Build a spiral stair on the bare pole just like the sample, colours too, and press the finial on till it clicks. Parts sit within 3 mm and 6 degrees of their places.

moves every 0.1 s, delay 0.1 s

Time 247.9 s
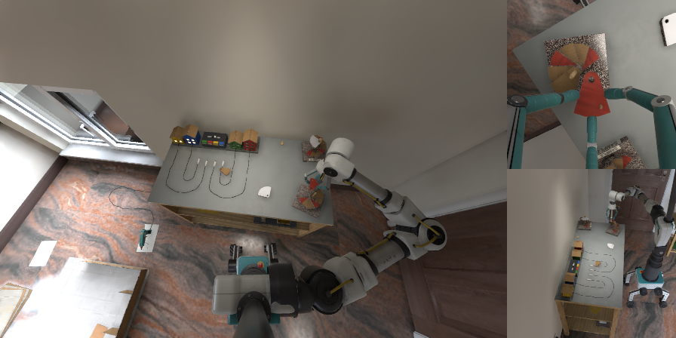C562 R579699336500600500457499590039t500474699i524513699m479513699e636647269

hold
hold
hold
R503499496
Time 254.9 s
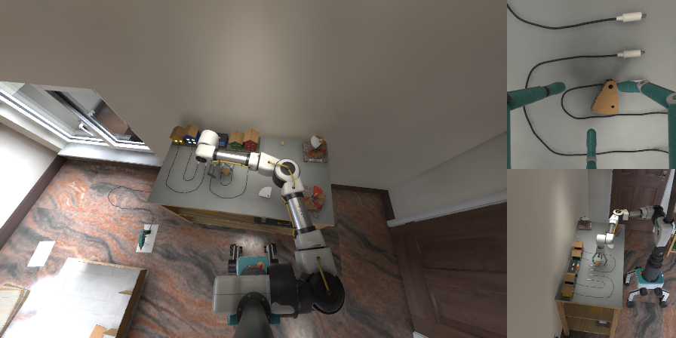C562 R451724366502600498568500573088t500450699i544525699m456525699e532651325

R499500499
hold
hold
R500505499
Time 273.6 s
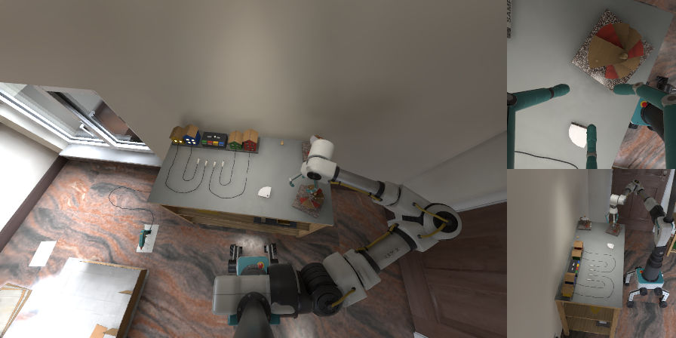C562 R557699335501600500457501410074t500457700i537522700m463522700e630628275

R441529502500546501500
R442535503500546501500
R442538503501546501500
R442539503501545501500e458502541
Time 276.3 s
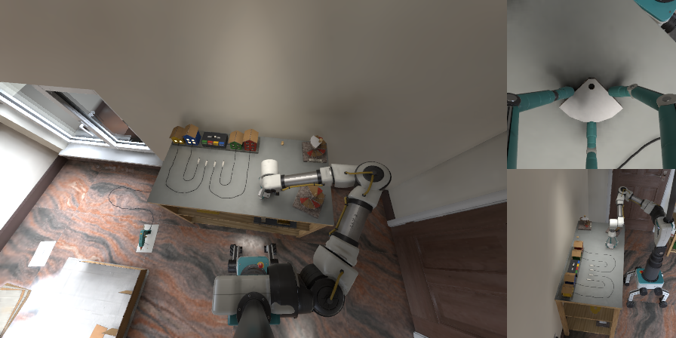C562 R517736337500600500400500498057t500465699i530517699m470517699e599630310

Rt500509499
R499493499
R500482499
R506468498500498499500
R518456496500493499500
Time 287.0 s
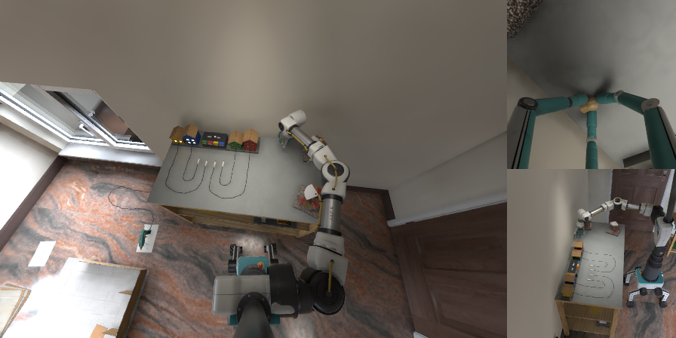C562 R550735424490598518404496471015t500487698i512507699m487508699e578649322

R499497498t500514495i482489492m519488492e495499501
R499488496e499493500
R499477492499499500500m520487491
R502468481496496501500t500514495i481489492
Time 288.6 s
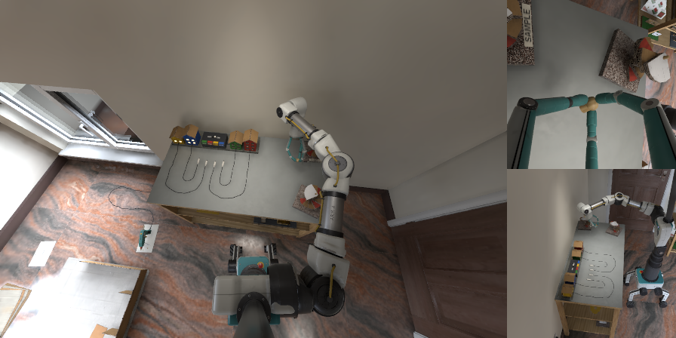C562 R564704372520583448446465423014t500488698i512506699m488508699e574632321

R511479442480472481500e482458490
R512483441482472480500e487462489
R512485439484473478500e489464487
R512489435486473477500e495472488
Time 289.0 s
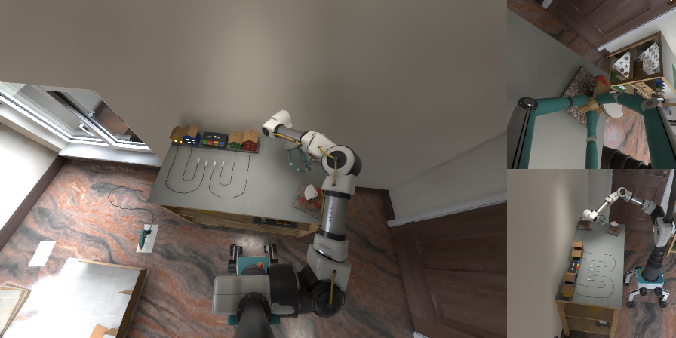C562 R571695352555562445465457417014t500488698i512506699m488508699e569615316

R513495433488473477500e492477490
R512500439490475478500
R510503448493479481500
R507507463496485487500
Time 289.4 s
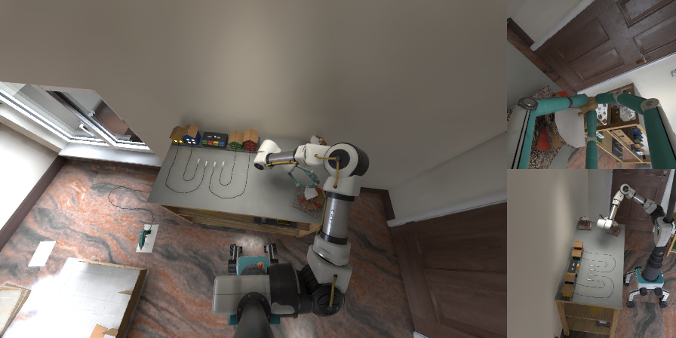C562 R577692331585536461480453414014t500488698i512506699m488508699e567605313

R504510477498492493500
R502508489
Rm524483488
hold
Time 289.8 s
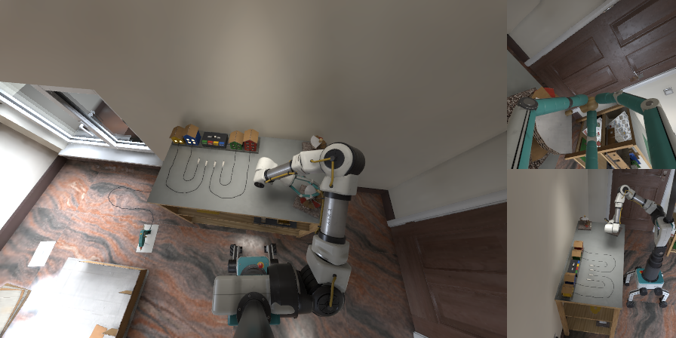C562 R580695324591527469485452414014t500488698i512506699m488508699e564606313

hold
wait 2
R498499499
R498500500
hold
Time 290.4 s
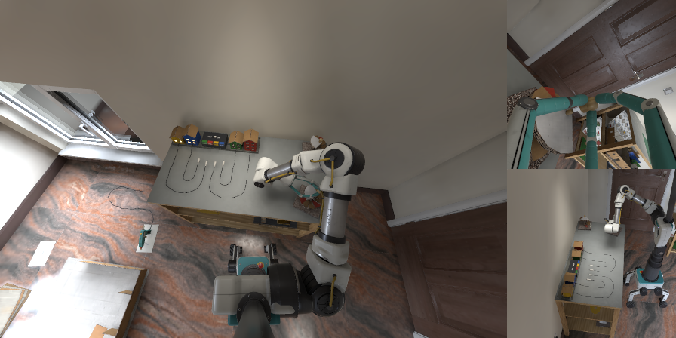C562 R579695324591527469485452414014t500488698i512506699m488507699e564606313

hold
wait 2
R499500499500500499500
R498503499
R498505499
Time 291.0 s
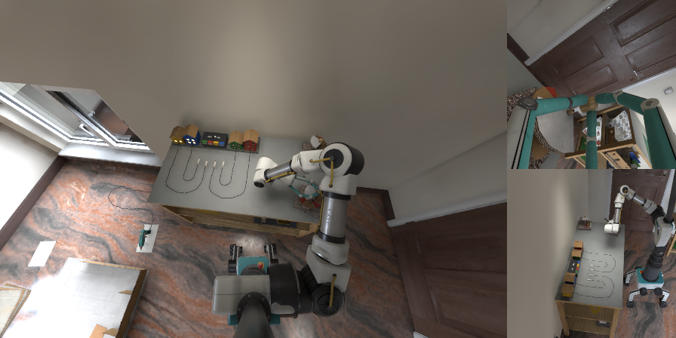C562 R579695325591527469485452414014t500488698i512506699m488507699e564606314

R499505499
R499505499
R499505499500500499500
R499505499
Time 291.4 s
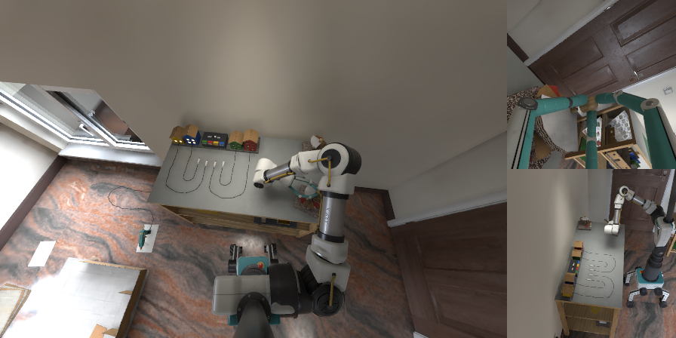C562 R579697324591526469484452414014t500488698i512506699m488507699e563608315

R499504499
R499504499
R499504499e497503502
R499504499i477486489m523482488
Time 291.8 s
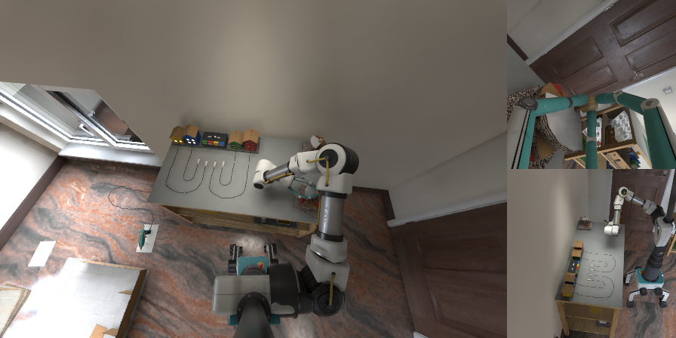C562 R579699324592525469484452414014t500488698i512506699m488507699e563610316

R499504499
R499504499
R499505499
R499505499
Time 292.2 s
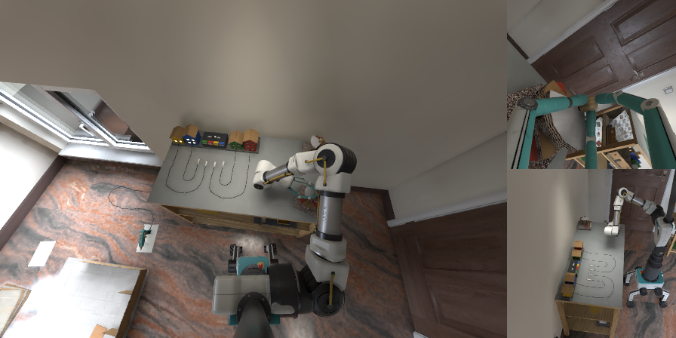C562 R579701325592525469484452414014t500487698i511506699m487507699e562611316

R499504499
R499505499
R499507499
R499508498
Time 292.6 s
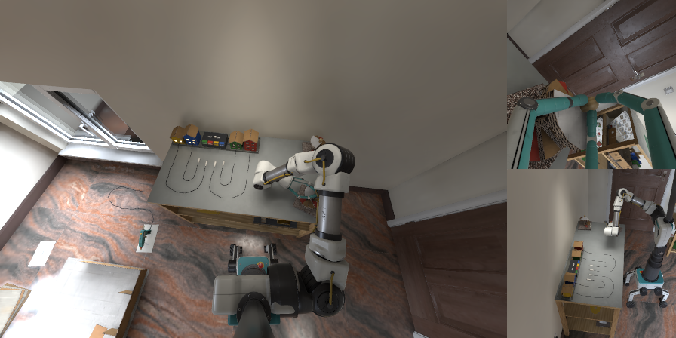C562 R579702325592525469484452414014t500488698i513506699m489508699e561612317

R499498499
Rt500515495i474484488m519480489
hold
Ri473484488
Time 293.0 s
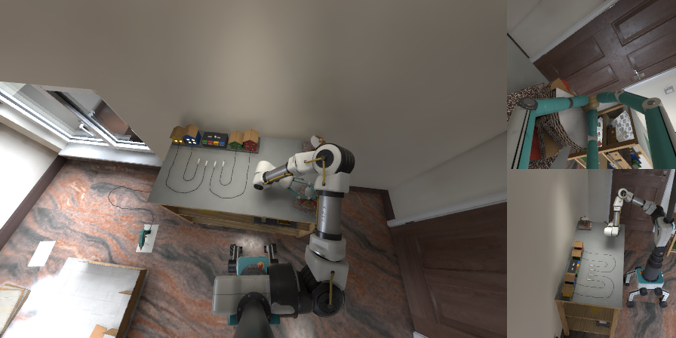C562 R579703325592525469484452414014t500488698i513507699m489508699e562612317

hold
hold
R499496499
R499494499t500517494i475485489m521482489
R499494499
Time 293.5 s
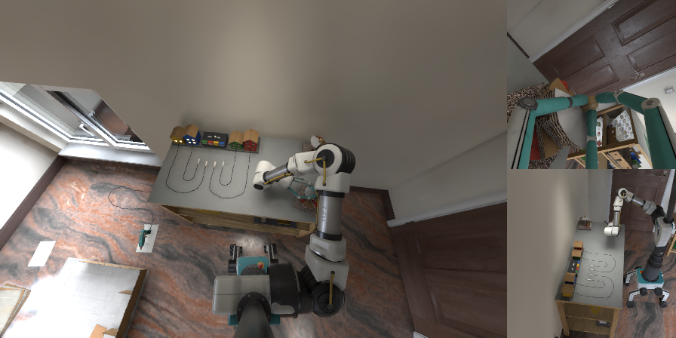C562 R579702325592525469484452414014t500487698i512506699m488507699e562612317

hold
Ri478488490m524484489
hold
hold
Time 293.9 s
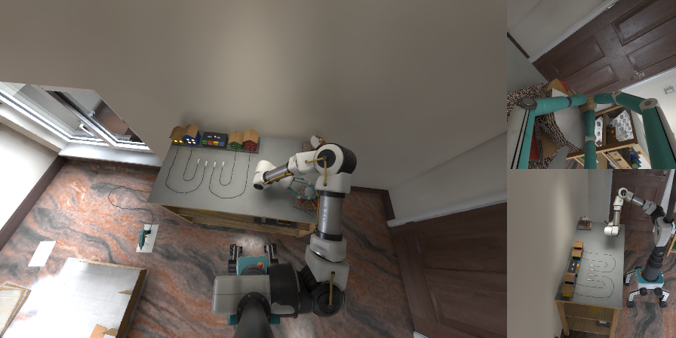C562 R579702324591526469484451414014t500486698i510504698m487505699e562611316

R499496499t500510497i490494496m513492495
Rt500499500i501500500m501500500
R499495499m500501500
R498495499t500499499i502501500m500501499
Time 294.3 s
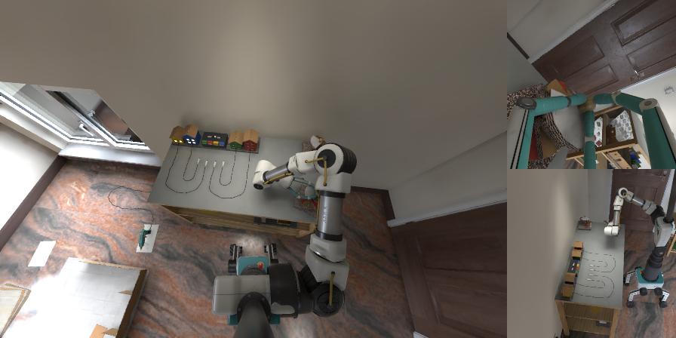C562 R579701325592525469484452414017t500484699i510504698m484506700e562611316

R490492501t500499499i503502500m500501499
R480486505500500501500t500501500i501501500m502499499
R470471508503500508500t500495501i507504501m497503500
R465458510505500516500t500488501i511507501m492507500e508465479
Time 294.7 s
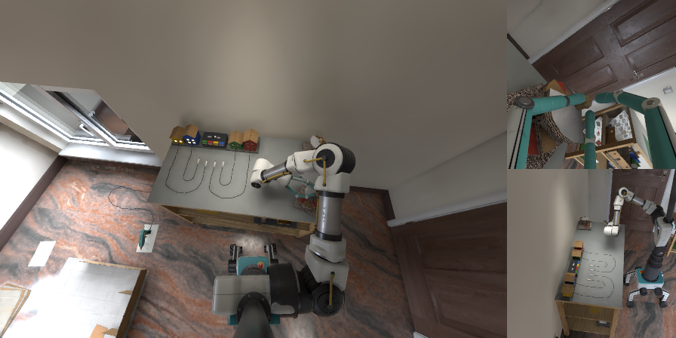C562 R575698326591526469485452414020t500483699i513506698m484507699e560610316

R467449510507500521500t500484501i515510501m487509500e518457471
R470450508507500521500e521462471
R477460506506500518500i506504500e520473477
R483471504504500513500m499501500
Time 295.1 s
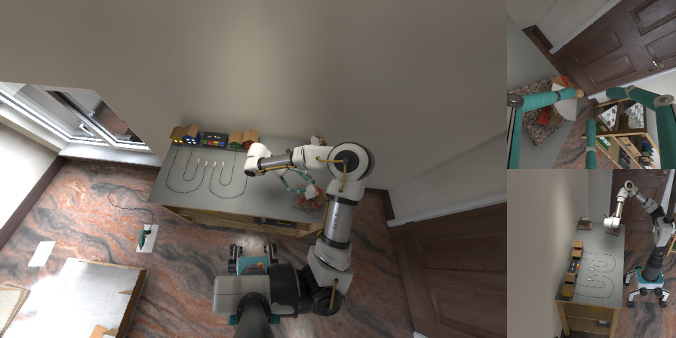C562 R563683330583549472496457410053t500467700i528516699m471516699e565597308

R490484502502501507500m500501500
hold
hold
hold
